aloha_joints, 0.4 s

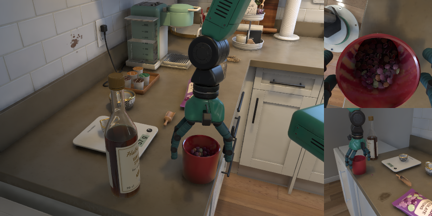R joints -57 38 123 25 21 -28, 247 355 981, -12 8 -99, 47 88 1, 115, tips 19 -66 147, 18 65 147, -18 66 147, -18 -65 147. Torso joints 927. Camera -212 669 1419, 79 -36 -49, -41 -91 0
[-0.993, 0.657, 2.154, 0.428, 0.363, -0.495, 0.91, 0.019, -0.066, 0.147, 0.018, 0.065, 0.147, -0.018, 0.066, 0.147, -0.018, -0.065, 0.147, 0.927]

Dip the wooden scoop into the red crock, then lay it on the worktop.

[-0.990, 0.632, 2.154, 0.402, 0.387, -0.470, 0.91, 0.019, -0.066, 0.147, 0.018, 0.066, 0.147, -0.018, 0.065, 0.147, -0.018, -0.065, 0.147, 0.927]
